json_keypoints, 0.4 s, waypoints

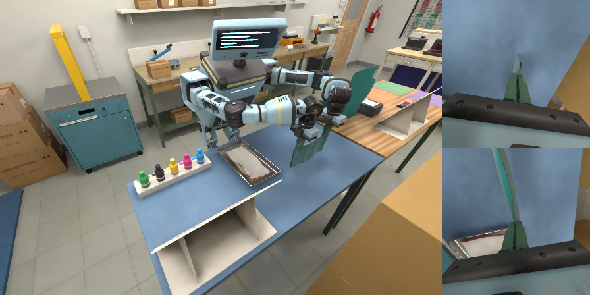R 584 16 157, -1 -1 -100, 100 -1 -1, 2. L 584 213 157, 0 -1 -100, 100 1 0, 2. Base. Camera 1005 -674 740, -66 41 -63, 53 85 -1
{"right": {"points": [585.2, 16.5, 277.2, 572.5, 15.7, 157.4, 594.8, 15.5, 157.1]}, "left": {"points": [583.8, 213.8, 276.7, 595.3, 213.1, 156.7, 573.0, 212.8, 156.7]}, "base": [0.0, 0.0, 0.000]}

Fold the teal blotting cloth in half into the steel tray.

{"right": {"points": [584.8, 15.6, 277.1, 571.6, 14.8, 157.3, 594.8, 14.7, 157.0]}, "left": {"points": [583.4, 212.9, 277.0, 595.3, 212.3, 157.0, 572.2, 212.0, 156.9]}, "base": [-10.6, -31.4, 0.002]}
